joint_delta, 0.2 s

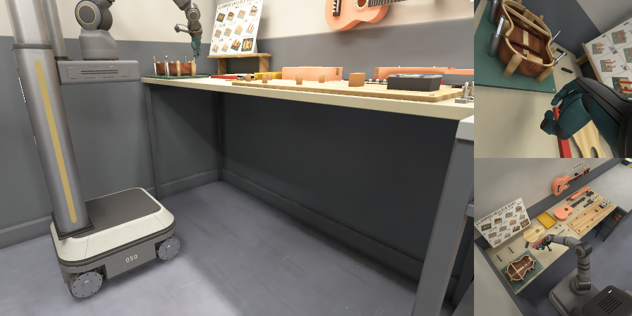R joints 40 31 38 106 20 31 -73, 511 24 898, -3 -4 -100, 67 74 -5, 6, tips 15 26 90, 15 52 92, 5 36 62. Torso joints 527. Base. Camera -249 -1255 877, 59 74 -32, 78 -62 -1

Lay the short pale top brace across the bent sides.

R542503455507516459529501t500500500i500500500m500500500 B500500500
